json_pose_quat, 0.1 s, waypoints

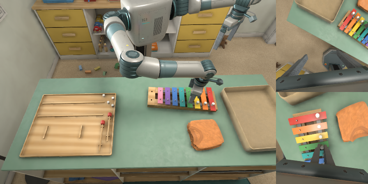R 628 21 862, 0 0 -100, 68 -74 0, 15. L 431 334 1026, 1 0 -100, 24 -97 0, 128. Base. Camera 960 -454 1658, -53 22 -82, 40 92 -1
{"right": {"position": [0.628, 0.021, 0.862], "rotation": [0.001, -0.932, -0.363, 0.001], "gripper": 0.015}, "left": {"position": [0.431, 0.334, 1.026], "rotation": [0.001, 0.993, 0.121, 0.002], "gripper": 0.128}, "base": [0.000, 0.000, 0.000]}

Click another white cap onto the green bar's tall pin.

{"right": {"position": [0.627, 0.022, 0.847], "gripper": 0.009}, "left": {"position": [0.431, 0.333, 1.026], "rotation": [0.001, 0.993, 0.116, 0.002]}, "base": [0.000, 0.000, -0.001]}
